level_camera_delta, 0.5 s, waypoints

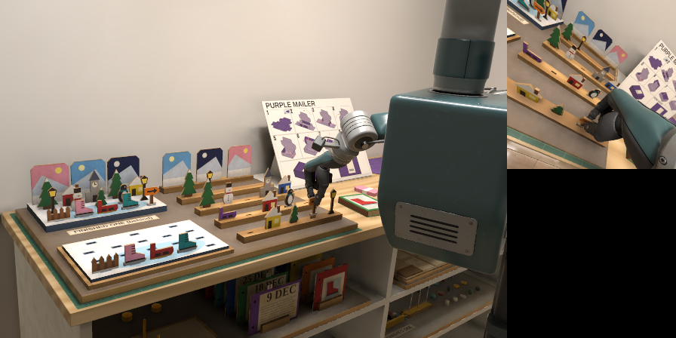R 180 396 1184, 0 100 0, -56 0 83, 0, tips 15 39 124, 16 53 126, 7 44 71, -10 40 63, -21 39 57. Base. Camera 1280, 2 27 96, 100 -6 0

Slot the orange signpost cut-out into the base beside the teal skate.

R460430470500500500500t501511496i502488496m500500494r500500495l500501496 B500499499
